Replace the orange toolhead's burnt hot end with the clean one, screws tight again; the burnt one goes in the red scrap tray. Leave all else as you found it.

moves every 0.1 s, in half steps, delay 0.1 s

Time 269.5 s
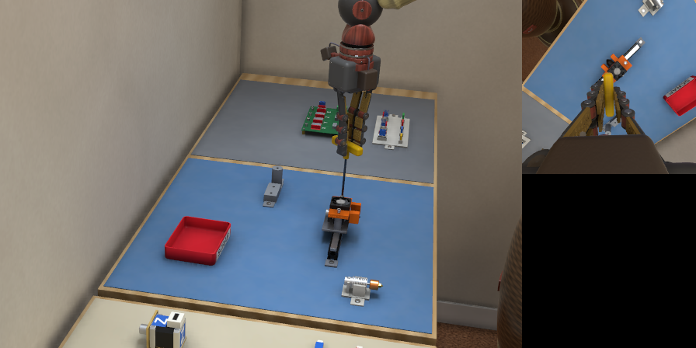C525 R550663631501600499415500448014e646552631

R502496501498618499500
R499498502500620500500
R502496501500620500500
R504496501500618500500
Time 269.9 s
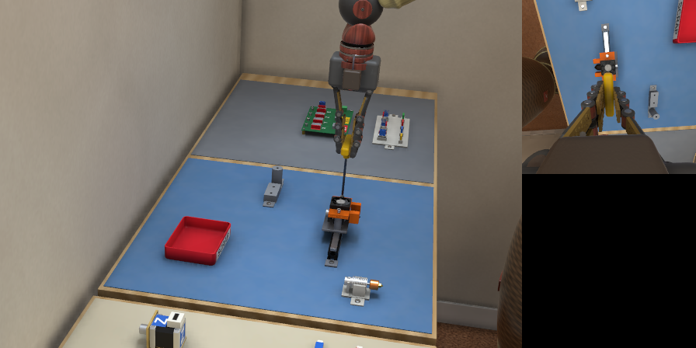C525 R549663631500600498405501533014e646552631

R504496501500618500500
R502498501500620500500
R502498501498620499500
R502496501497620500500
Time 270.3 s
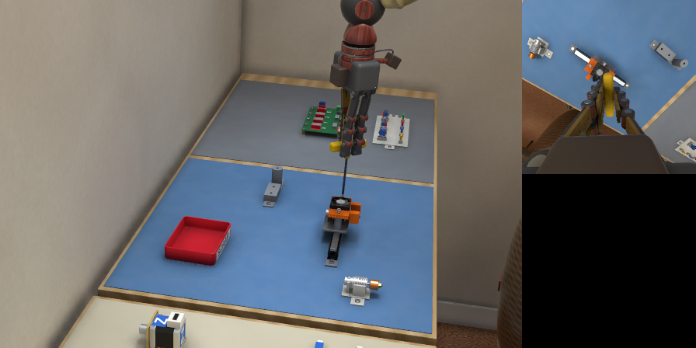C525 R549663631499600499465500594014e647551630

R503496503499620502500
R504496501500620500500
R503496500498618499500
R502496501498618499500
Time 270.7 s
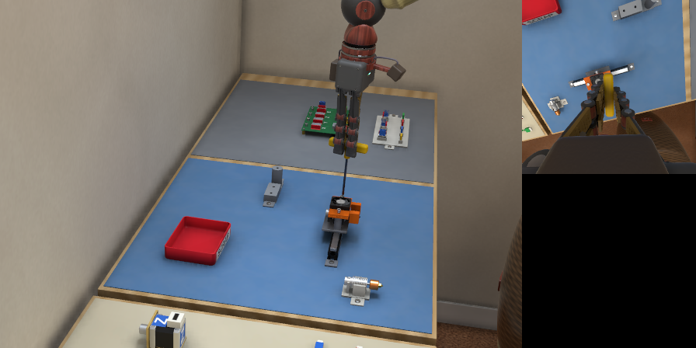C525 R550663631499600500551500586014e647551630

R503498503500620500500
R504496501500620500500
R504496501500620500500
R504496501500620500500
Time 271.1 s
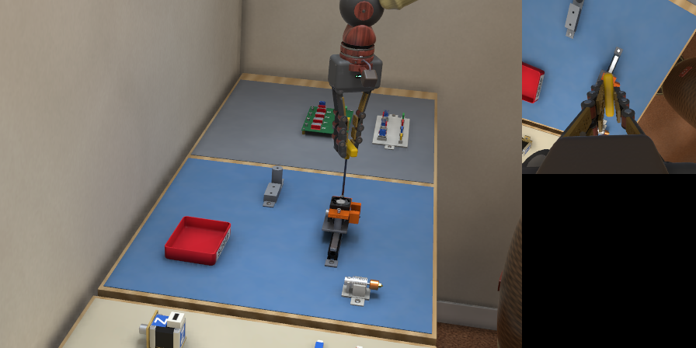C525 R550663631500600500599500515014e646551630

R504496501500620500500
R503496500499620502500
R502496501499620502500
R504496501498618499500
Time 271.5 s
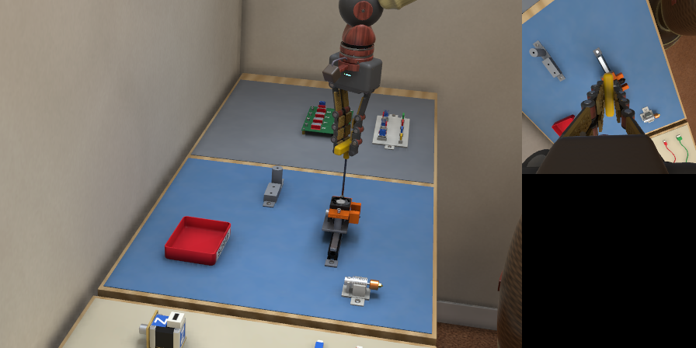C525 R550663631501600500573500432014e646551630

R504496501498610499500
R503498500500570500500
R502498501500526500500
Re501522498
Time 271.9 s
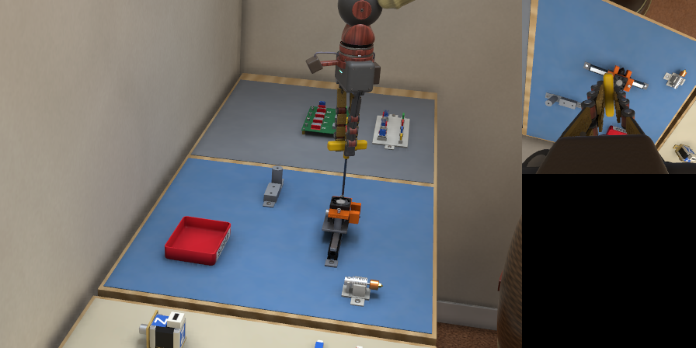C525 R550663631501600500519499402014e646551630

Re503522500
Re503518500
Re501516498
R503496500
R503496500500502500500
Re501516498
